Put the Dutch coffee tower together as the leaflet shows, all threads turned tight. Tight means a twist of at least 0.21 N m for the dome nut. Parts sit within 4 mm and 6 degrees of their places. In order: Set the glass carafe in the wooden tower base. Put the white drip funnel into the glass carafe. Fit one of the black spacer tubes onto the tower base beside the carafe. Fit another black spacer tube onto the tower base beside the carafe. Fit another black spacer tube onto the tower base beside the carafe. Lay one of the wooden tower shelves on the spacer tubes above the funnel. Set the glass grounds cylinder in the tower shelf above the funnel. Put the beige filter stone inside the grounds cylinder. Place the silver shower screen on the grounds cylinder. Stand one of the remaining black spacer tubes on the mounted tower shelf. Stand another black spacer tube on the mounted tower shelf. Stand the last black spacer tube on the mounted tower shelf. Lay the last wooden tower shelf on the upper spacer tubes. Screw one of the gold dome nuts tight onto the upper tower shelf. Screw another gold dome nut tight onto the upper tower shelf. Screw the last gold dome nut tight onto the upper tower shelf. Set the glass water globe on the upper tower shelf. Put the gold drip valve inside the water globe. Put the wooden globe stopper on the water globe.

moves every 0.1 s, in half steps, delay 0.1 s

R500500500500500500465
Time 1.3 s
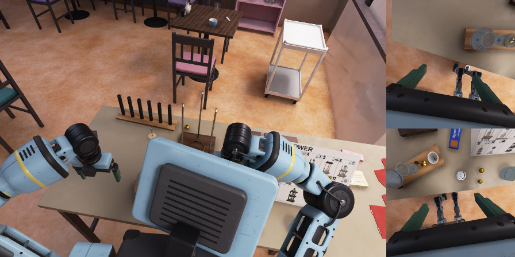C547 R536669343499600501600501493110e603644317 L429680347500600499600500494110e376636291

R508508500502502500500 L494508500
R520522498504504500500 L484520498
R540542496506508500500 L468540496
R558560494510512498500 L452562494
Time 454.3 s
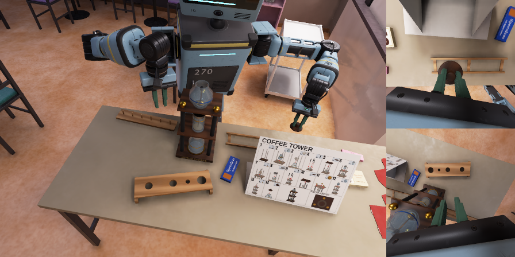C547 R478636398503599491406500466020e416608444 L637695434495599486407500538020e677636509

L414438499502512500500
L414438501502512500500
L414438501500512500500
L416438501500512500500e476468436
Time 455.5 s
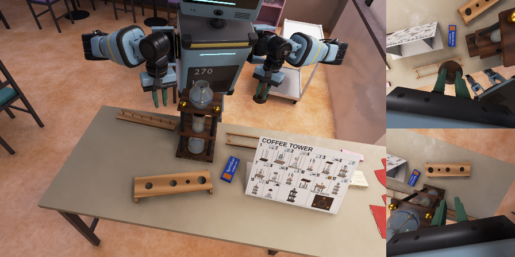C547 R478636398503600491406500466020e416607444 L579652434492599489421501562020e656615468

L414438501500512502500e426448458
L414438501500512500500e426452462
L414438499500512500500e422452466
L414440499500512500500e418460469
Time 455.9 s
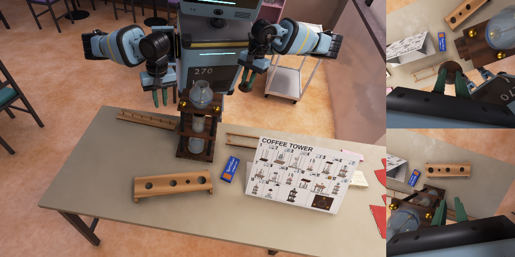C547 R478636398503600491406500466020e416607444 L560638434491599490427500568020e640603458

Re500494502 L414438499500512502500e416458479
L412448497500510502500e414464481
L408468491500510500500e410474481
L404484489500512500500e408482483
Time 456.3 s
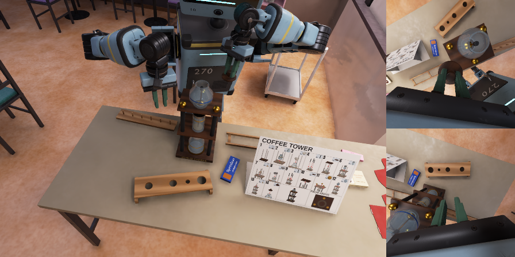C547 R478637398503600491406500466020e416607444 L541626434490599491433500574020e621594452

L404502487500512500500e410494483
L410516487500510502500e418506483
L432516492498506502500e440504492
L458512496498504502500
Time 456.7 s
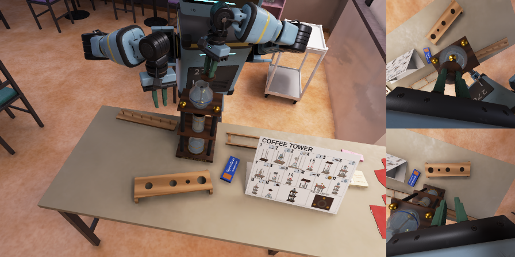C547 R478636398503599491406500466020e416607444 L520627431489599492439500580020e601592449

L482504498
hold
hold
hold
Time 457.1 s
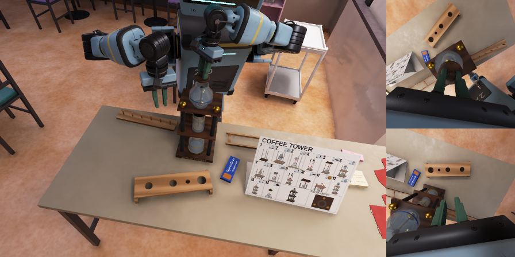C547 R478636398503599491406500466020e416607444 L517628431488599491440500580020e596593448

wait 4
L500502500
L500504498
L502508498
L502510498
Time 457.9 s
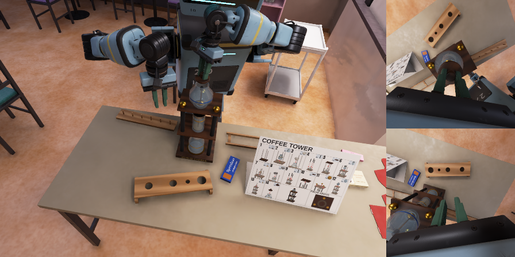C547 R478636398504600491406500466020e416607444 L517628430488599491440500580020e596593448

L502510498
L500508498
L500508498502500500500
L500510498
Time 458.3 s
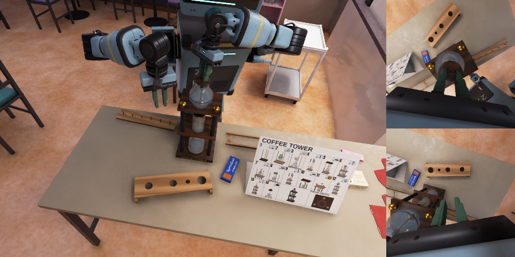C547 R478636398503600491406500466020e416607444 L517631430488599491440500580020e597594448

L502512500
L502510500
L500508500
L500510500
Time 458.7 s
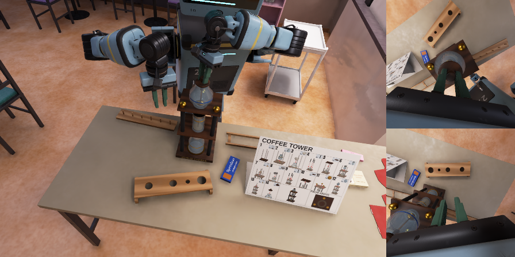C547 R478636398504599491406500466020e416607444 L517633430488599492440499580020e597596447

hold
L500502500
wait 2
L500500500500500500516
hold
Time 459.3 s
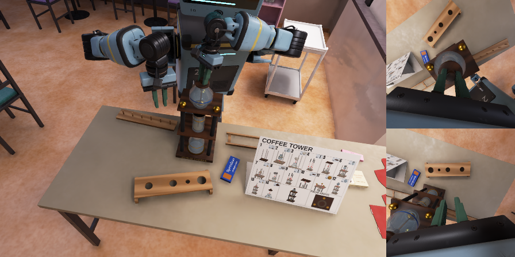C547 R478636398504599491406500466020e416607444 L517634430488599492440499580020e597596447

hold
hold
L500492500
L500480500
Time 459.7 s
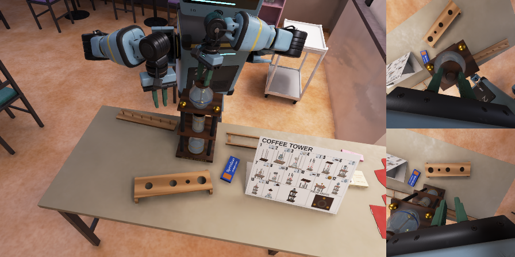C547 R478636398503600491406500466020e416607444 L517634430488599492440499580036e597596447

L508466504
L522456508
L544460516e538480514
L572478524e570486516
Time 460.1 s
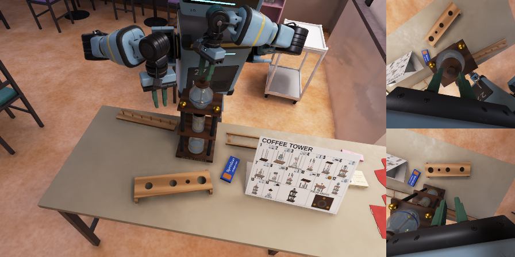C547 R478636398504599491406500466020e416607444 L519627431488599492440499580036e598594448

L592492531
L600498533
L602500533500500498524
L600500533
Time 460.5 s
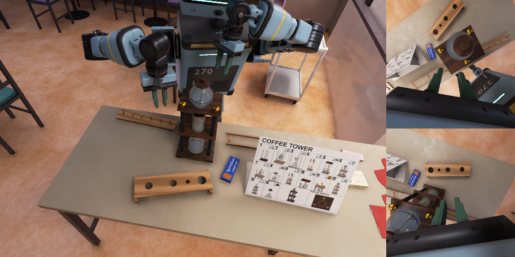C547 R478636398504600491406500466020e416607444 L538624437488599492440499580036e616593452

L586500529e582512533
L564500522
L538500514
L514502504
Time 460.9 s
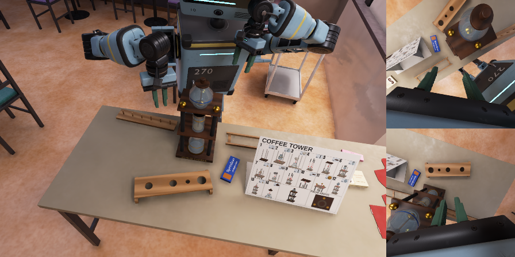C547 R478636398504599491406500466020e416607444 L556624443488599491440500580060e633596458

hold
hold
hold
hold
